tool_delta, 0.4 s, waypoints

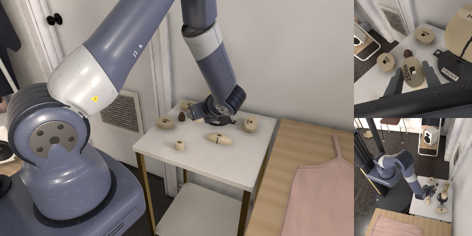R 43 438 714, -36 61 71, 89 0 45, 41. Base. Camera 507, -3 54 84, 100 5 0

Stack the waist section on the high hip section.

R622523422518504486496 B500500500
